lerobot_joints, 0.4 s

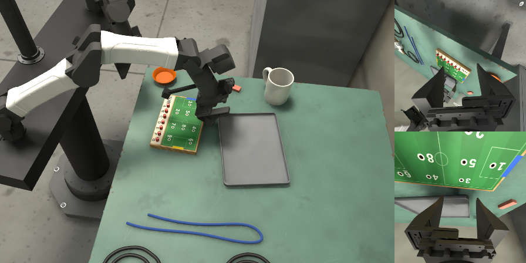R joints 24 63 42 50 99 19, 590 -82 837, 45 2 -89, -5 100 0, 75. L joints 51 10 116 20 95 78, 307 -53 917, 41 -39 -82, -36 76 -54, 75. Camera 704 -764 1714, -13 57 -81, 97 23 1
{"right_j1.pos": 23.7, "right_j2.pos": 62.8, "right_j3.pos": 42.1, "right_j4.pos": 50.0, "right_j5.pos": 99.3, "right_j6.pos": 18.9, "right_grip.pos": 100, "left_j1.pos": 51.1, "left_j2.pos": 9.6, "left_j3.pos": 116.1, "left_j4.pos": 20.1, "left_j5.pos": 94.6, "left_j6.pos": 78.3, "left_grip.pos": 100}

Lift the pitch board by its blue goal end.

{"right_j1.pos": 23.8, "right_j2.pos": 59.2, "right_j3.pos": 51.5, "right_j4.pos": 47.5, "right_j5.pos": 97.3, "right_j6.pos": 17.7, "right_grip.pos": 100, "left_j1.pos": 52.9, "left_j2.pos": 9.1, "left_j3.pos": 124.2, "left_j4.pos": 7.8, "left_j5.pos": 97.9, "left_j6.pos": 83.2, "left_grip.pos": 100}
